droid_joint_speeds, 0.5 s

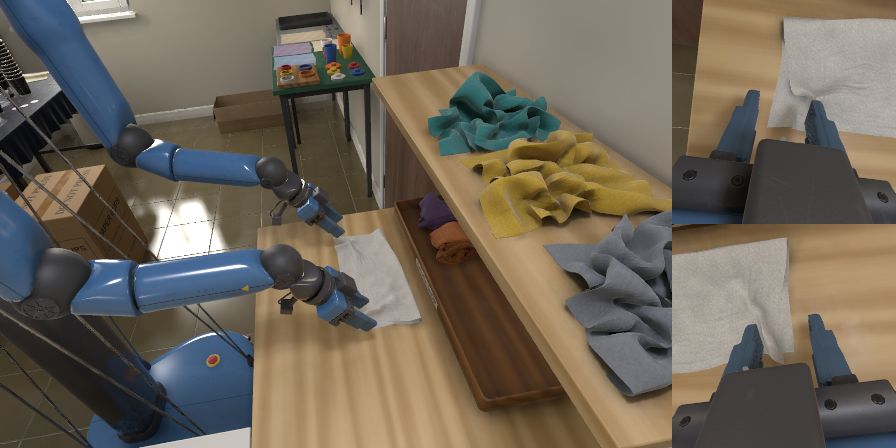R joints -7 4 79 -3 -45 5, 585 -162 54, 61 4 -79, 6 -100 0, 46. L joints -14 3 80 -9 -46 14, 571 121 54, 62 -4 -79, -7 -100 -1, 46. Torso joints 783. Base. Camera 514 -600 668, 6 76 -65, 99 -14 -8

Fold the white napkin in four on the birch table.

[0.25, 0.05, 0.27, 0.16, -0.68, -0.31, 0.51, 0.33, -0.15, 0.56, 0.42, -0.69, -0.74, 0.51, 0.000, 0.000, 0.000, 0.000]
